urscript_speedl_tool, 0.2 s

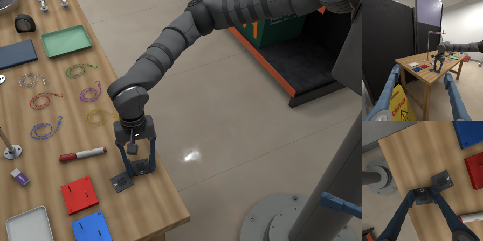R -114 849 538, 4 98 -18, -97 0 -25, 46. L 256 609 252, -95 8 32, 32 16 93, 124. Camera 867, 0 77 64, 100 0 0

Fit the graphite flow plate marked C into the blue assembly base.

speedl(in_tool([0.000, 0.000, 0.000, 0.01, 0.00, -0.01]), a=5) # right
rq_move(179) # right
speedl(in_tool([0.000, 0.000, 0.000, 0.00, 0.00, 0.00]), a=5) # left
rq_move(0) # left
